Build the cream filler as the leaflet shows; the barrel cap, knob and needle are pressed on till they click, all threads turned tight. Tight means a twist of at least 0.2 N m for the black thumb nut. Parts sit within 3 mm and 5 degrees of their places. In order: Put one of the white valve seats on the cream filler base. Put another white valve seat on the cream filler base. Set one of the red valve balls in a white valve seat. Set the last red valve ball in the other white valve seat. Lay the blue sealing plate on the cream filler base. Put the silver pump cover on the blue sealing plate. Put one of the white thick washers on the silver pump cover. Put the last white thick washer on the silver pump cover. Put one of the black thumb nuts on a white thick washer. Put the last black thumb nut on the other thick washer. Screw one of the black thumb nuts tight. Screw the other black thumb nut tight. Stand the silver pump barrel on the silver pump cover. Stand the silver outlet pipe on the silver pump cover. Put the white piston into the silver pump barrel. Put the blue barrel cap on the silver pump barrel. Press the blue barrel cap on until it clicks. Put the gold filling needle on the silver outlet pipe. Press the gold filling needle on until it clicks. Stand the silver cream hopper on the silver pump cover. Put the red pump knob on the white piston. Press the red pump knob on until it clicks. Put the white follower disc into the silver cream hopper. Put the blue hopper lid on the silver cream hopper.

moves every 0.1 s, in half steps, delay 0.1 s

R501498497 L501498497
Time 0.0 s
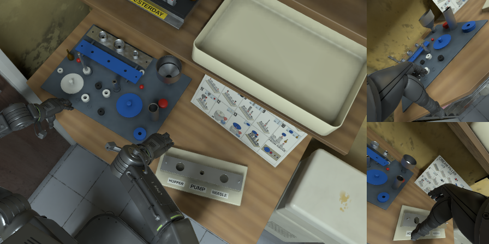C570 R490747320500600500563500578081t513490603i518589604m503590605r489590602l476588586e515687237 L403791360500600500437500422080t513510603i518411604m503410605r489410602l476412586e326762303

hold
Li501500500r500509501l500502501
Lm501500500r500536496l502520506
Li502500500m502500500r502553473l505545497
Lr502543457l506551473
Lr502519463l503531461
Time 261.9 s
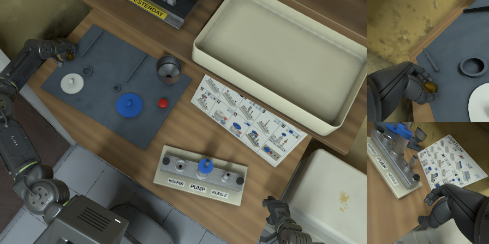C570 R585781277500600500494500600033t513517604i520562605m505562605r492534555l482532550e570740182 L399807433500600500452500412022t512479604i520444605m505444605r492466555l482467549e372742344

Lt502483495i499508497m500507497
Lm500507498r500500497l501499498
Ll501500498
L502496495r500500498l500500498
Lt501485496m500508497r500500498l500500498
hold
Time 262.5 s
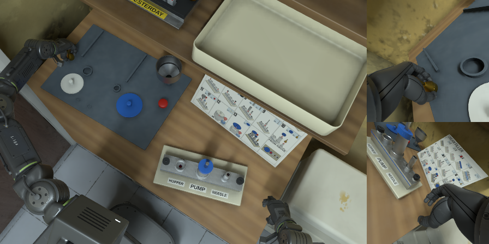C570 R585781277500600500494500600033t513517604i520562605m505562605r492534555l482532550e570740182 L399807433499600500452500412020t513477604i520444605m505444605r492467551l483467546e371742343

Lr500500498l500500498
hold
hold
L506472495r499499499l500499499
L518450486500502500500
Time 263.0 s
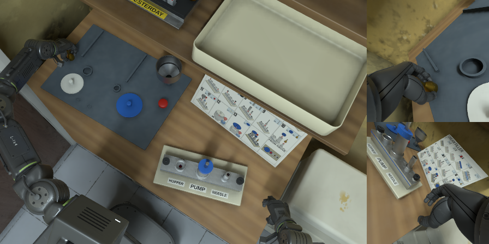C570 R585781277500600500494500600033t513517604i520562605m505562605r492534555l482532550e570740182 L399807432500600500452500412020t513478604i520444605m505444605r492467549l482467544e371742343

L546436467500508500500
L575438445500514500500
L598444428502520499500r500499499l500499499
L607450421502524499500
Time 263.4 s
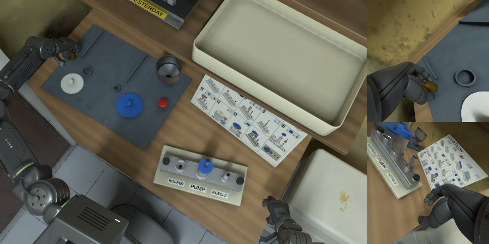C570 R585781277500600500494500600033t513517604i520562605m505562605r492534555l482532550e570740182 L407797427499600500448500415020t513478604i520444605m505444605r491466548l482466543e366740339

L613456418499526498500
L615460417499526498500
L614462415499526498500
L614464415499526498500
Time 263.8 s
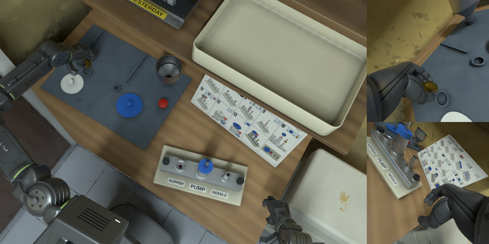C570 R585781277500600500494500600033t513517604i520562605m505562605r492534555l482532550e570740182 L426790414500600501436500423020t513478604i520444605m505444605r492465547l482465542e365740338

L615466414497528499500e521480514
L615468414498528501500e525474521
L616468416498528501500
L616468416499526498500
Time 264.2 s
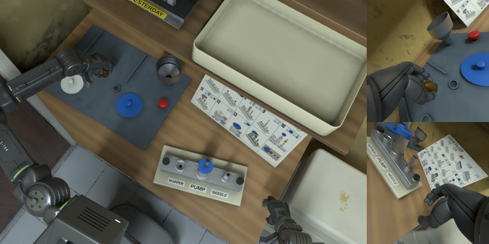C570 R585781277500600500494500600033t513517604i520562605m505562605r492534555l482532550e570740182 L445785400499600500425500434020t513478604i520444605m505444605r492465547l482465542e368737341

L616468416499526498500
L614468415499526498500
L614468415499528498500e562460535
L615468417499528498500
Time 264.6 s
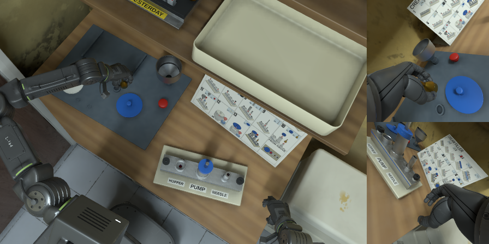C570 R585781277500600500494500600033t513517604i520562605m505562605r492534555l482532550e570740182 L464780387499600501416500445020t513478604i520444605m505444605r492465547l482465542e377732346

L615468417499526498500
L615468417498524501500
L615468417500522500500e593458530
L613468418499518498500e599454525
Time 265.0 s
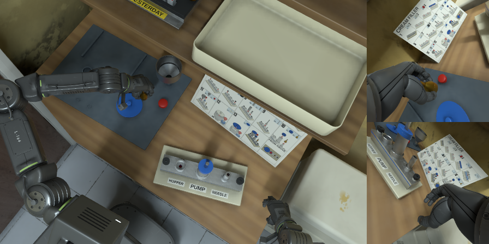C570 R585781277500600500494500600033t513517604i520562605m505562605r492534555l482532550e570740182 L483774374499600500409500458020t513478604i520444605m505444605r492465547l482465542e390725352

L612468416e604452517
L612468416e610454512
L612468416e616456505
L612468416e616458498
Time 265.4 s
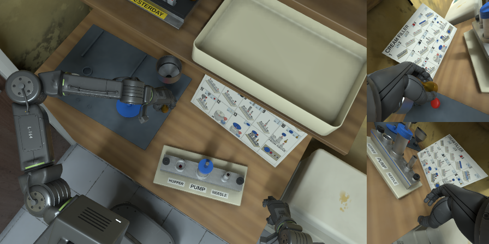C570 R585781277500600500494500600033t513517604i520562605m505562605r492534555l482532550e570740182 L503769360500600500407500464020t513478604i520444605m505444605r492465547l482465542e408717354

L610470413e621460489
L607472412e621466481
L605474408e622470474
L604478405e620474466
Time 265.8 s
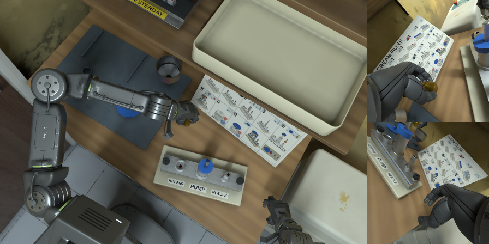C570 R585781277500600500494500600033t513517604i520562605m505562605r492534555l482532550e570740182 L522764346500600500407500464020t513478604i520444605m505444605r492465547l482465542e428710352

L600484402e619480460
L596490400e617484452
L591498393e613490445
L586508389e611496440
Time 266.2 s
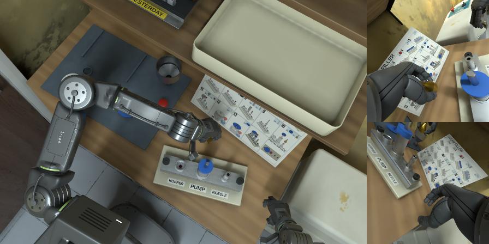C570 R585781277500600500494500600033t513517604i520562605m505562605r492534555l482532550e570739182 L539762330500600500407500464020t513478604i520444605m505444605r492465547l482465542e448707344

L575522386e603504439
L564534390e594512439
L542544417e569516455
L521548450
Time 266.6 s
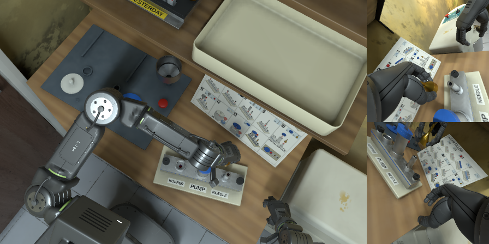C570 R585781277500600500494500600033t513517604i520562605m505562605r492534555l482532550e570740182 L552766311500600500407500464020t513478604i520444605m505444605r492465547l482465542e464708334

L505536479
hold
L497506499500500500500
hold
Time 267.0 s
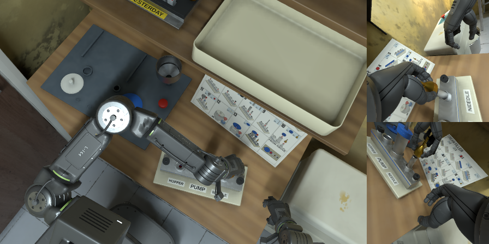C570 R585781277500600500494500600033t513517604i520562605m505562605r492534555l482532550e570740182 L554772307500600500407500464020t513478604i520444605m505444605r492465547l482465542e466710333

hold
hold
hold
hold
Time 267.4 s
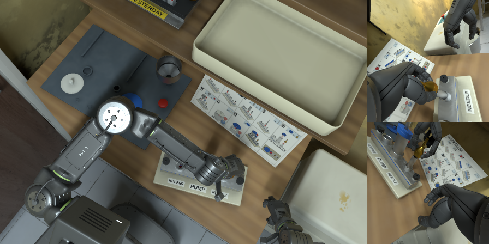C570 R585781277500600500494500600033t513517604i520562605m505562605r492534555l482532550e570740182 L554772307500600500407500464020t513478604i520444605m505444605r492465547l482465542e466710333

L493498504
hold
hold
hold
hold
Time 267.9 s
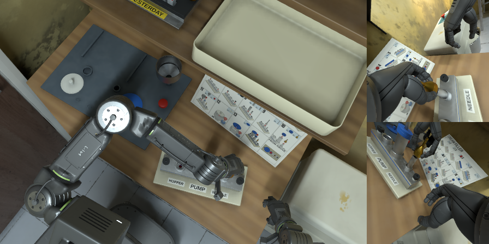C570 R585781277500600500494500600033t513517604i520562605m505562605r492534555l482532550e570740182 L554772307500600500407500464020t513478604i520444605m505444605r492465547l482465542e466710333

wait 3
L495506498503500501500
L493512499504500503500
L493516499
L494516501
L496516500
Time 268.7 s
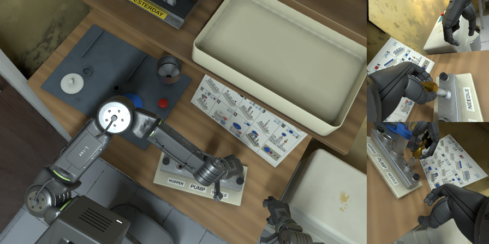C570 R585781277500600500494500600033t513517604i520562605m505562605r492534555l482532550e570740182 L553774307499600502407499464020t513478604i520444605m505444605r492465547l482465542e467710333

L496514500
hold
L497506499
hold
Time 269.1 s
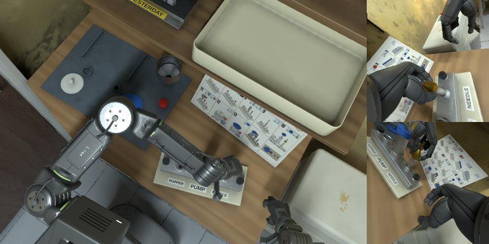C570 R585781277500600500494500600033t513517604i520562605m505562605r492534555l482532550e570740182 L553776307499600502407499464020t513478604i520445605m505445605r492465547l482465542e467711333

hold
Lm500507498r500499500
hold
L496504500t502479493i499510497m500509497
L496508500t503477492i498511497m499510496
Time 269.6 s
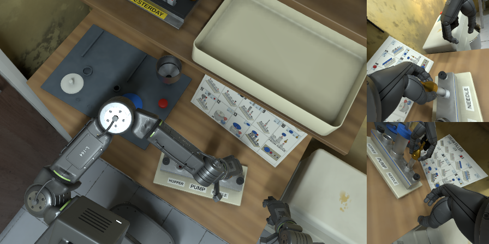C570 R585781277500600500494500600033t513517604i520562605m505562605r492534555l482532550e570740182 L553776307499600502407499464020t513478604i520445605m505445605r492464547l482465542e467711333

L496510500
L497512499
L497512499
hold
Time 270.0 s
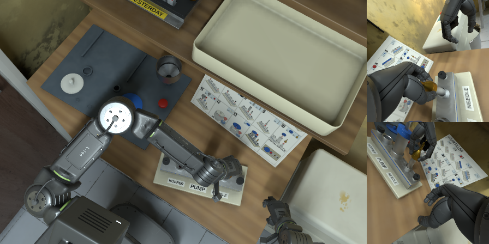C570 R585781277500600500494500600033t513517604i520562605m505562605r492534555l482532550e570740182 L553777307499600502407499464020t513477604i519444605m504445605r492464547l482465542e467712334

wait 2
L497502499
L497500499t501483495i499509498m501507498
L497498499t500494498i500503499m500503499
Lt500501500i500499500m500499500
Lt500501500i500499500
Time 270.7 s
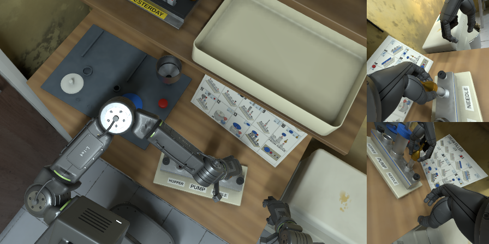C570 R585781277500600500494500600033t513517604i520562605m505562605r492534555l482532550e570740182 L553777307499600502407499464023t513479604i520443605m504444605r492464547l482465542e467712333

L496500500t500501500i500498500m500498500
Lt500502500i500498500m500498500
Lt500505500i500495500m500495500r500501501l500500501
Lr500502503l501502502
Lm501497500r500501505l500501503
Ll501502503
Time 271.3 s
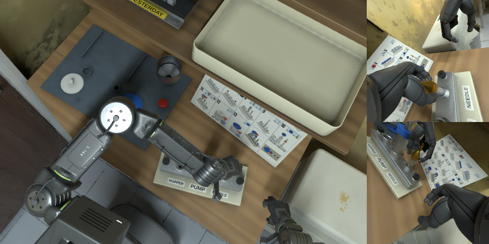C570 R585781277500600500494500600033t513517604i520562605m505562605r492534555l482532550e570740182 L553777307498600502407499464033t513484604i520438605m504439605r492466549l482466544e467712334

L497496499t500500501r500500502l500501504
L497490499r500500502
L497482499t500497500i500502500m500502500r500501504l500500503
L497474499t500496499m500501500r500500503
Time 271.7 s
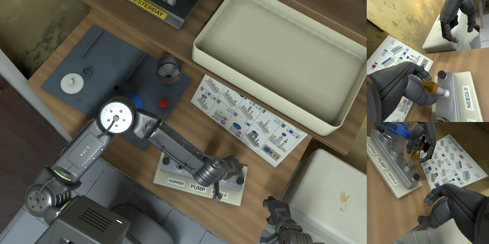C570 R585781277500600500494500600033t513517604i520562605m505562605r492534555l482532550e570740182 L553776307498600502407499464033t513484605i520438605m505438605r492466553l482467548e467711334

L497470499t500489498i500505499m500504499r499500500l501499500
L497476499t500498500i500503500m500503500r500500501l500500501
L497484499t500495499i500503499r500500499l501500500
Lt500503501i500500501m500500501r500500501l500500501
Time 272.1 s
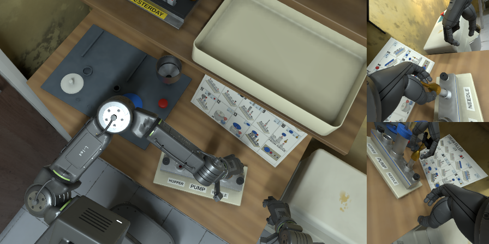C570 R585781277500600500494500600033t513517604i520562605m505562605r492534555l482532550e570740182 L553772307498600502407499464023t513477604i520442605m505442605r491466555l482467550e466710333

Lt500496500i500502500m500502500r500500499
Lt501488497i499506499m500506498r500500498l500500498
Lt500502500i500499500m500499500r500500501l501500500
Lm500498501r500500501l500500501
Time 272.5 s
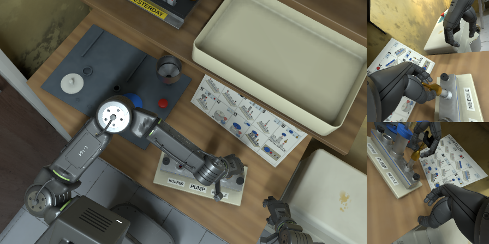C570 R585781277500600500494500600033t513517604i520562605m505562605r492534555l482532550e570740182 L553772307498600502407499464013t513471603i519446604m505445604r492466554l482467549e466710333

hold
hold
hold
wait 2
Lt500498500i500502500m500503500
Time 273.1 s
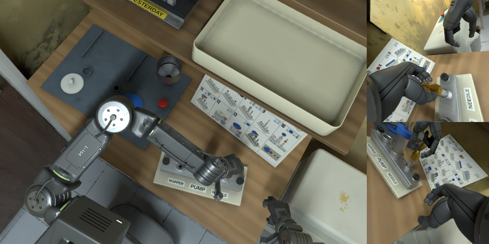C570 R585781277500600500494500600033t513517604i520562605m505562605r492534555l482532550e570740182 L553772307498600502407499464024t513479604i520442605m505442605r492466555l482467550e466710333

L497496499t500496500i500504500m500505500
Li500505500m500505500
L497498499t500497500i500505500m500505500
Lt500497500i500505500m500505500
Li500505500m500505500
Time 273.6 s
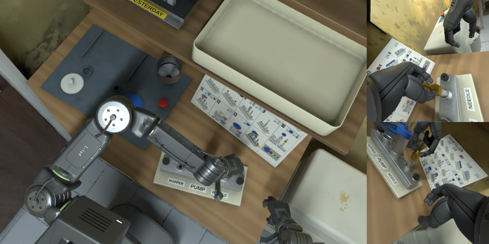C570 R585781277500600500494500600033t513517604i520562605m505562605r492534555l482532550e570740182 L553772307499600502407499464014t513475604i520447605m505449606r492466555l482467550e466710333

L496502500t500497500i500505500m500500499
L496506500t500494498i500502499m500504498l500500499e503498496
L496510500t500492498i500503499m500506498r500500499
L496512500r500500498l501500498
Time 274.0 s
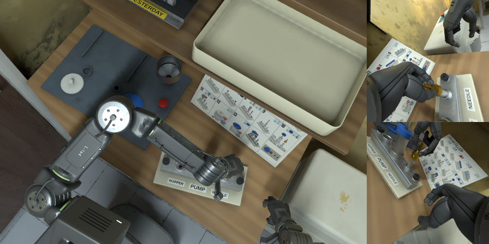C570 R585781277500600500494500600033t513517604i520562605m505562605r492534555l482532550e570740182 L553772307499600502407499464011t513474604i520451605m505449605r492466555l482467550e466709333

L496514500
L496518500i499502499
L496520500
L495524498
